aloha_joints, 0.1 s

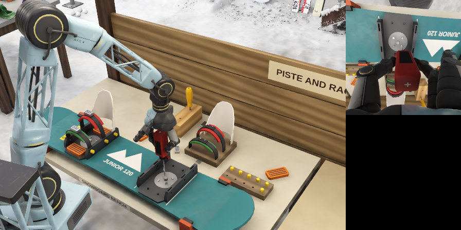R joints 27 13 -9 125 7 43 -114, 466 -265 218, 0 5 -100, 28 96 5, 34, tips 0 -27 174, 30 106 172, 0 30 178, -30 95 176. Torso joints 545. Base. Camera -652 -810 1239, 75 33 -58, 36 -93 -6
[0.470, 0.232, -0.149, 2.189, 0.117, 0.755, -1.988, 0.22, 0.000, -0.027, 0.174, 0.030, 0.106, 0.172, 0.000, 0.030, 0.178, -0.030, 0.095, 0.176, 0.545, 0.000, 0.000, 0.000]

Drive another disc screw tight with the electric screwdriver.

[0.467, 0.234, -0.149, 2.193, 0.113, 0.751, -1.981, 0.13, 0.000, 0.007, 0.158, 0.030, 0.108, 0.171, 0.000, -0.026, 0.147, -0.030, 0.095, 0.177, 0.545, 0.000, 0.000, 0.000]
